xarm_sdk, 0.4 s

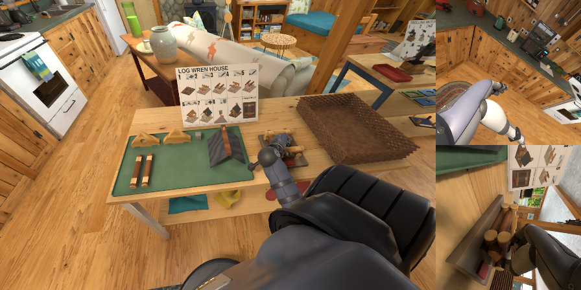R 324 -584 63, -36 -72 -59, 87 -49 8, 11, tips 15 28 124, 15 63 125, 7 45 63, -10 42 56, -22 42 51. L 485 384 507, 89 -7 -45, 6 -96 28, 96, tips 15 12 123, 21 -106 124, 4 -106 125, -13 -107 122, -28 -104 102. Base. Head -36 48. Camera 133 -76 622, 53 -37 -76, -58 -81 -1
right.set_servo_cartesian([324.2, -583.8, 62.5, 172.5, 53.5, 54.3])
right.set_gripper_position(99)
right.move_thumb(14.6, 27.9, 124.2)
right.move_index(15.2, 63.4, 125.1)
right.move_middle(6.9, 44.8, 62.9)
right.move_ring(-10.0, 42.2, 56.2)
right.move_little(-21.8, 42.0, 50.8)
left.set_servo_cartesian([484.8, 384.4, 506.6, 148.2, -58.2, 31.6])
left.set_gripper_position(850)
left.move_thumb(15.0, 12.0, 123.1)
left.move_index(21.1, -105.7, 124.2)
left.move_middle(4.0, -106.2, 125.3)
left.move_ring(-12.5, -106.9, 121.5)
left.move_little(-28.1, -104.4, 102.2)
base.move(0.0, 0.0, 0.0)
head.move(-35.7, 48.1)

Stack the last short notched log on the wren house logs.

right.set_servo_cartesian([323.4, -584.5, 61.0, 172.6, 53.4, 54.3])
right.set_gripper_position(145)
right.move_thumb(14.3, 23.9, 124.3)
right.move_index(14.9, 67.4, 125.4)
right.move_middle(6.9, 44.8, 62.8)
right.move_ring(-10.5, 41.7, 56.8)
right.move_little(-21.4, 42.0, 50.6)
left.set_servo_cartesian([484.8, 384.4, 506.6, 148.4, -58.2, 31.4])
base.move(0.2, 0.0, 0.0)
